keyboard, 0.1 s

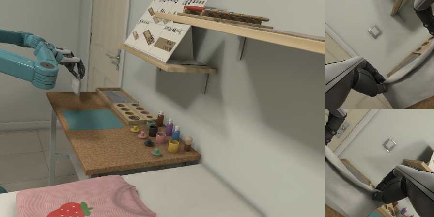R -379 395 1532, 41 88 23, 77 -47 42, 0, tips 14 37 126, 19 50 125, 5 48 126. L -471 394 1699, 42 88 22, -77 47 -42, 0, tips 15 -36 125, 21 -50 125, 4 -50 126. Base. Camera 563, 5 32 95, 99 -15 0

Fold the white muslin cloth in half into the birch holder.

B 26 -4 0.1
